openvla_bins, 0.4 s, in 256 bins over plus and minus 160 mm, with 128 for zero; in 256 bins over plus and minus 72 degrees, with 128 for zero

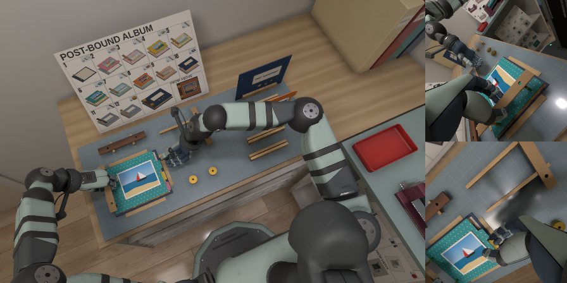R -147 53 911, -84 50 23, 36 18 92, 17, tips 13 25 105, 17 55 105, 3 55 105, -11 55 102. L -320 140 881, 1 37 93, -93 34 -12, 17, tips 11 -25 104, 19 -54 105, 5 -54 105, -8 -36 48. Base. Camera 952, 1 -37 -93

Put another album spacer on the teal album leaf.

128 123 124 126 123 130 56 128 128 128 128 128 128 128 128 128 128 128 128 128 129 131 128 128 128 6 128 128 128 128 128 128 128 128 128 128 128 128 128 128 128
